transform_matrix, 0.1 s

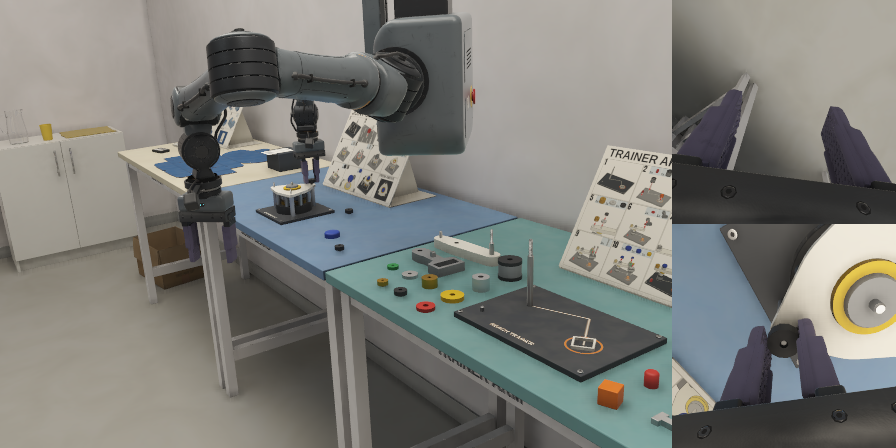R 450 -557 99, 0 0 -100, 86 50 0, 25. L 379 340 172, 0 0 -100, 100 -1 0, 67. Base. Camera -188 1470 601, 26 -92 -30, -97 -25 -7
right matrix: -0.503 0.864 0.000 0.450 0.864 0.503 0.001 -0.557 0.001 0.000 -1.000 0.099; gripper: 0.025
left matrix: 0.007 1.000 0.000 0.379 1.000 -0.007 -0.002 0.340 -0.002 0.000 -1.000 0.172; gripper: 0.067
base: 0.000 0.000 0.000

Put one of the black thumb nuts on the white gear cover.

right matrix: -0.504 0.864 0.000 0.450 0.864 0.504 0.000 -0.557 0.000 0.000 -1.000 0.098; gripper: 0.040
